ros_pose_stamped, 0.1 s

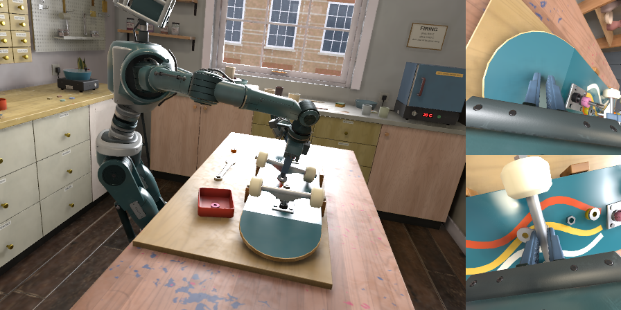R 489 -457 103, -4 33 -94, 42 86 28, 15. L 641 -170 70, 35 -60 -72, -21 -80 57, 12. Base. Camera 48 -1445 492, 24 91 -32, 97 -22 10
right_pose: {position: {x: 0.4890, y: -0.4573, z: 0.1029}, orientation: {x: -0.208, y: -0.963, z: -0.159, w: 0.057}}
right_gripper: {position: 0.0151}
left_pose: {position: {x: 0.6406, y: -0.1703, z: 0.0700}, orientation: {x: 0.926, y: -0.042, z: 0.204, w: 0.314}}
left_gripper: {position: 0.0117}
base: {forward: 0.0000, left: 0.0000, turn_left: 0.000}

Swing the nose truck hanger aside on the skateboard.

right_pose: {position: {x: 0.4890, y: -0.4574, z: 0.0998}, orientation: {x: -0.208, y: -0.963, z: -0.163, w: 0.057}}
right_gripper: {position: 0.0331}
left_pose: {position: {x: 0.6404, y: -0.1704, z: 0.0671}, orientation: {x: 0.927, y: -0.041, z: 0.201, w: 0.313}}
left_gripper: {position: 0.0119}
base: {forward: 0.0000, left: -0.0001, turn_left: 0.000}
